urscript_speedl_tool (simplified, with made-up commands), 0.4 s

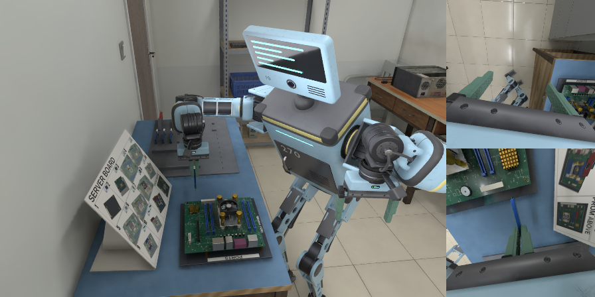R -113 646 987, 0 100 0, -99 0 -11, 5. L 347 525 603, 1 100 0, -100 1 8, 110. Base. Camera 751, 0 48 88, 100 1 0

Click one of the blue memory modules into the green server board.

right: speedl(in_tool([0.241, -0.039, 0.010, 0.00, 0.00, 0.00]), a=5)
right: rq_move(255)
left: speedl(in_tool([0.000, 0.000, 0.000, 0.00, 0.00, 0.00]), a=5)
left: rq_move(0)
set_base([0.000, 0.000, 0.000])
